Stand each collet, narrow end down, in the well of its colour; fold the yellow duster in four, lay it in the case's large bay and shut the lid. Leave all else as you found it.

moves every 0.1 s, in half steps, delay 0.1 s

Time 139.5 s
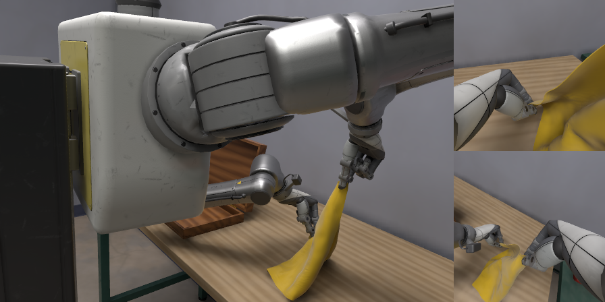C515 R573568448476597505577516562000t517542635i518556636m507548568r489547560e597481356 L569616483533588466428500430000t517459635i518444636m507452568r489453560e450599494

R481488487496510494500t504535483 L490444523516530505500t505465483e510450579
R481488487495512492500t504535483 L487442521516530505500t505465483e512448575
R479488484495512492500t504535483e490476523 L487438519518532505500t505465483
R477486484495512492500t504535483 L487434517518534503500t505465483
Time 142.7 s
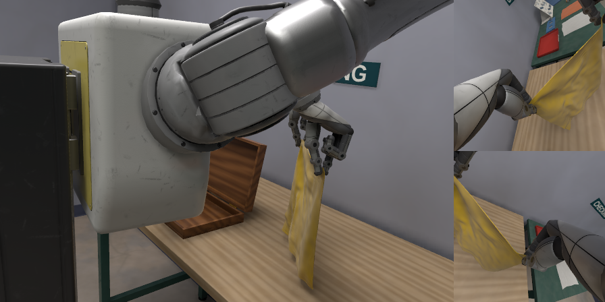C515 R555556433501600494598500520000t517542635i518556636m507548568r489547560e584463381 L557557498503600508405500530000t517458635i518444636m507452568r489453560e460540540

Rt504535483 Lt504466484
Rt504535483 Lt504466484
Rt504535483 Lt504466484
Rt504535483 Lt504466484
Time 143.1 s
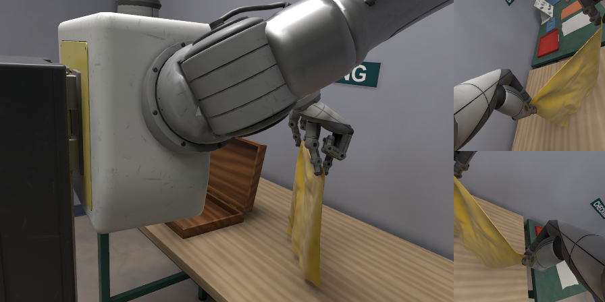C515 R555556433501600494598500520000t517542635i518556636m507548568r489547560e584463381 L557557498503600508405500530000t517458635i518444636m507452568r489453560e460540540

Rt504535483 Lt504466484
Rt504535483 Lt504466484
Rt504535483 Lt504466484
Rt504535483 Lt504466484
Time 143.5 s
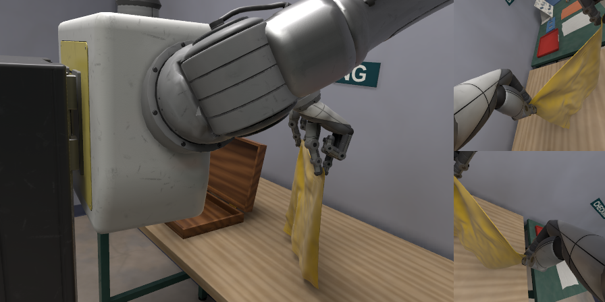C515 R555556433501600494598500520000t517542635i518556636m507548568r489547560e584463381 L557557498503600508405500530000t517458635i518444636m507452568r489453560e460540540

Rt504535483 Lt504466484
Rt504535483 Lt504466484
Rt504535483 Lt504466484
Rt504535483 Lt504466484
Rt504535483 Lt504466484
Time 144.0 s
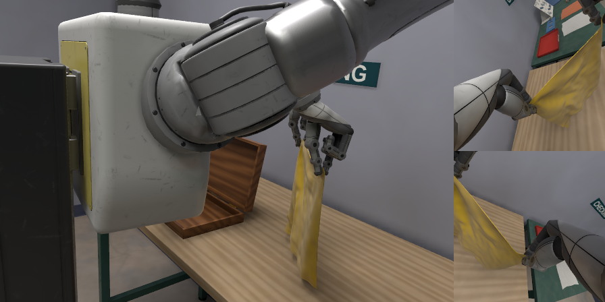C515 R555556433501600494598500520000t517542635i518556636m507548568r489547560e584463381 L557557498503600508405500530000t517458635i518444636m507452568r489453560e460540540

Rt504535483 Lt504466484
Rt504535483 Lt504466484
Rt504535483 Lt504466484
Rt504535483 Lt504466484
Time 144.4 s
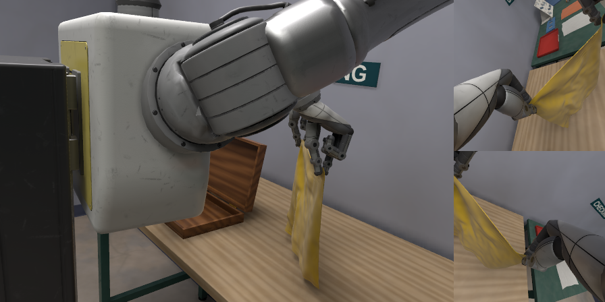C515 R555556433501600494598500520000t517542635i518556636m507548568r489547560e584463381 L557557498503600508405500530000t517458635i518444636m507452568r489453560e460540540

Rt504535483 Lt504466484
R504506496t504535483 L504506496t504466484
R520524497t504535483 L520526497t504466484
R540540495t504535483 L540544497t504466484
R560548494t504535483 L562552495t504466484
R574546493t504535483 L574548495t504466484
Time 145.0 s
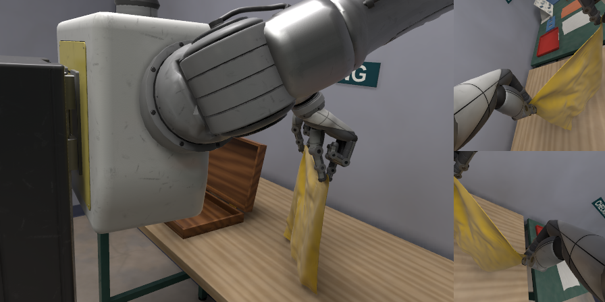C515 R560562433501600494598500520000t517542635i518556636m507548568r489547560e588469378 L562563498502600508405500530000t517458635i518444636m507452568r489453560e465545537

R584538492t504535483e525526452 L584540494t504466484
R586534492t504535483e522522450 L584534494t504466484
R582540494t504535483 L580540494t504466484
R576552494t504535483 L574550495t504466484
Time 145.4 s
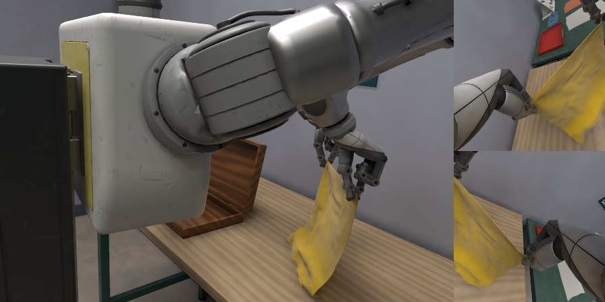C515 R578571432501600494598500520000t517542635i518556636m507548568r489547560e593474369 L580572497502600508405499530000t517458635i518444636m507452568r489453560e478549531

R570560497t504535483 L572560497t504466484
R568564497t504535483 L568564497t504466484
R566566497t504535483 L566568497t504466484
R564568495t504535483 L564566495t504466484
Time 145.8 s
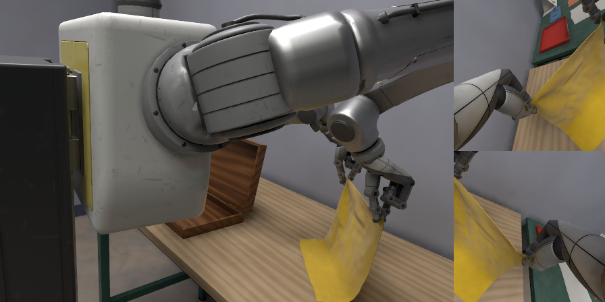C515 R595585432501600493598501520000t517542635i518556636m507548568r489547560e597484365 L596587497501600508405499530000t517458635i518444636m507452568r489453560e488554523

R562568495t504535483 L564566495t504466484
R558564496t504535483 L558562496t504466484
R550554498t504535483 L550554498t504466484
R536540499t504535483 L536540499t504466484
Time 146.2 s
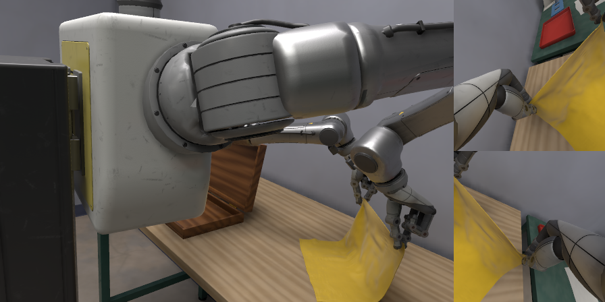C515 R606598431501600493598501520000t517542635i518556636m507548568r489547560e599494363 L608599496502600508405499530000t517458635i518444636m507452568r489453560e498557514

R518518499t504535483 L518520499t504466484
Rt504535483 L502502500t504466484
R496496500t504535483 Lt504466484
Rt504535483 Lt504466484
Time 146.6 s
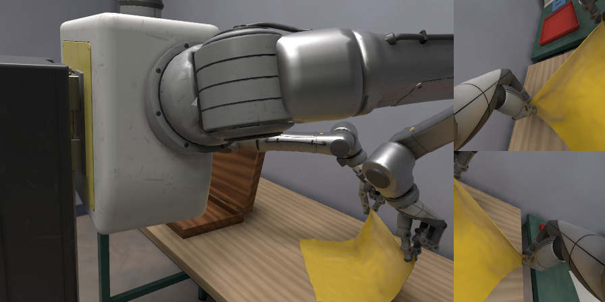C515 R610602431501600494598500520000t517542635i518556636m507548568r489547560e599496363 L612603496502600508405499530000t517458635i518444636m507452568r489453560e500558512

Rt504535483 Lt504466484
Rt504535483 Lt504466484
R500498500t504535483 L500498500t504466484
Rt504535483 L498498502t504466484
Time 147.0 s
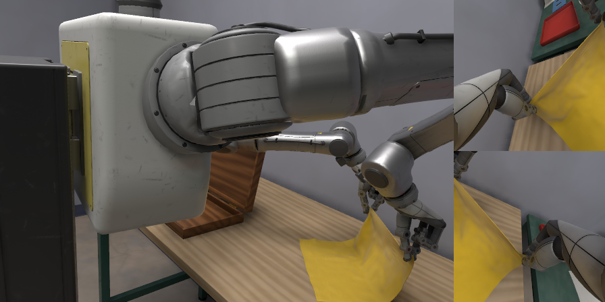C515 R610602431501600494598500520000t517542635i518556636m507548568r489547560e599496363 L612603496502600508405500530000t517458635i518444636m507452568r489453560e500558512

R498498500t504535483 Lt504466484
Rt504535483 Lt504466484
Rt504535483 Lt504466484
Rt504535483 Lt504466484
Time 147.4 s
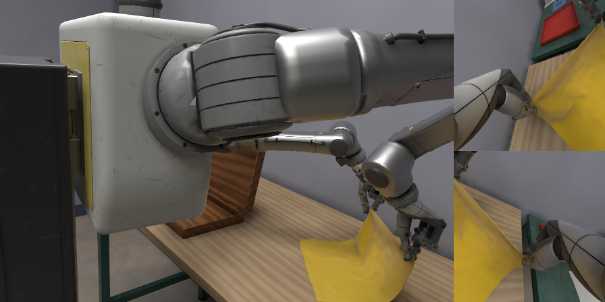C515 R610602431501600494598500520000t517542635i518556636m507548568r489547560e599496363 L612603497502600508405500530000t517458635i518444636m507452568r489453560e500558512

R496498498t504535483 Lt504466484
R480500497504504500500t504535483 L484500497500496500500t504466484
R460504495508508501500t504535483 L466504494500490498500t504466484
R437510495510508499500t504535483e499514516 L446510496502488498500t504466484
R427516495508508497500t504535483 L436514497502488496500t504466484
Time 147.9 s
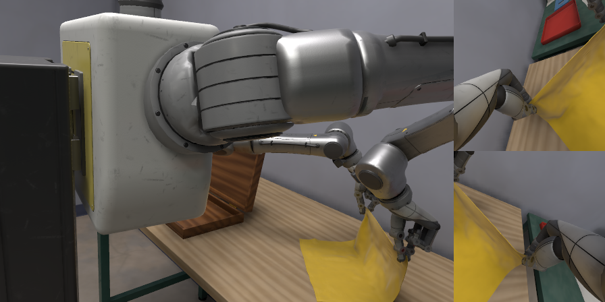C515 R603603431501600499599499516000t517542635i518556636m507548568r489547560e599497364 L606605496503600509403501525000t517458635i518444636m507452568r489453560e494562514

R424524500506506494500t504535483 L430522499501490492500t504466484
R424530502503504490500t504535483 L430528501499494488500t504466484
R426534503501502486500t504535483 L432532501499500488500t504466484
R430536503499502486500t504535483 L434534503499500488500t504466484
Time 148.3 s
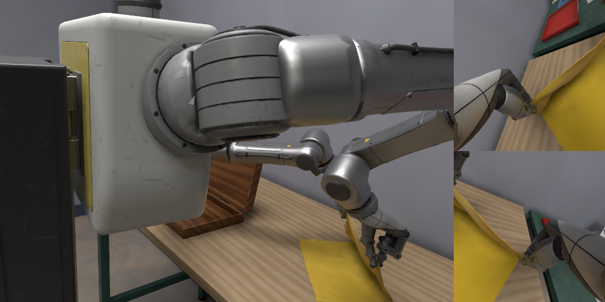C515 R588609431508600502599492512000t517542635i518556636m507548568r489547560e598505374 L592610496510599510402508521000t517457635i518444636m507452568r489453560e477571517

R436538501499500488500t504535483 L438534501499500488500t504466484
R444536500499500490500t504535483 L446534500499500490500t504466484
R452536500499500492500t504535483 L454532499499500492500t504466484
R458536501499500492500t504535483 L460532499500500494500t504466484
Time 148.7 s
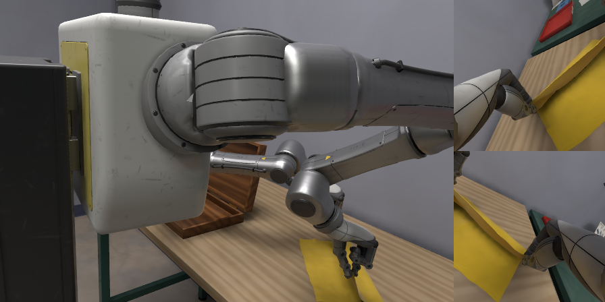C515 R577617432515599501598485512000t517542635i518556636m507548568r489547560e594516386 L581617497518598509403516520000t517457635i518444636m507452568r489453560e463578517

R460534501500500494500t504535483 L462534501500500494500t504466484
R462534501500500494500t504535483 L462534501t504466484
R464532499t504535483 L464532501500500496500t504466484
R466530498500500496500t504535483e477528536 L468528498500500496500t504466484
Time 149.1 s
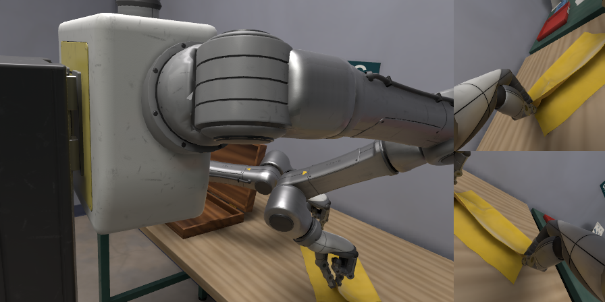C515 R569624432519598501597481512000t517542635i518556636m507548568r489547560e589525393 L574624497521597509404519520000t517457635i518444636m507452568r489453560e453583515

R478518498t504535483e480514530 L480518497500500496500t504466484
R490506499t504535483 Lt504466484
Rt504535483 Lt504466484
Rt504535483 Lt504466484
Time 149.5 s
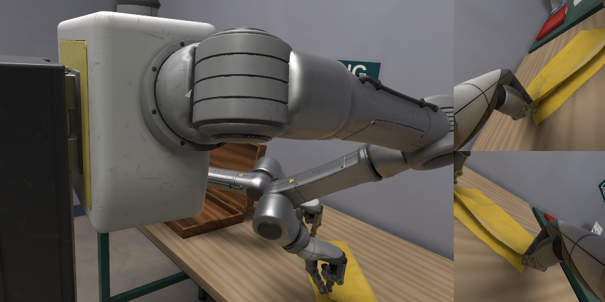C515 R566627432520598501597480512000t517542635i518556636m507548568r489547560e587527397 L571627497523597509404521520000t517457635i518444636m507452568r489453560e449584514

Rt504535483 Lt504466484
Rt504535483 Lt504466484
Rt504535483 L498496498t504466484
R498498496t504535483 L498496496t504466484
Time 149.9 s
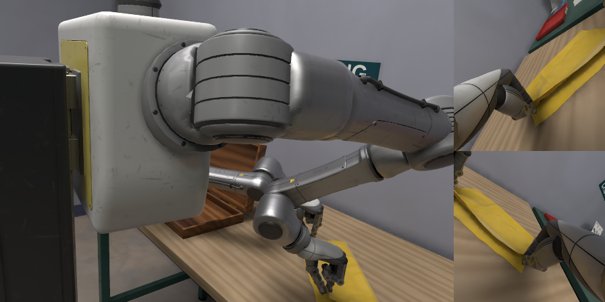C515 R566626432520598501597480512000t517542635i518556636m507548568r489547560e587527397 L571627497523597509404521520000t517457635i518444636m507452568r489453560e449584514

Rt504535483 Lt504466484
Rt504535483 Lt504466484
Rt504535483 Lt504466484
Rt504535483 Lt504466484
R498500498t504533485i506468483r500499500 L498500498t504469485i507531484r500501500
R496504498t502518492i503484492m500499504r500498504 L496502498t501483492i503516492m500501504r500502504
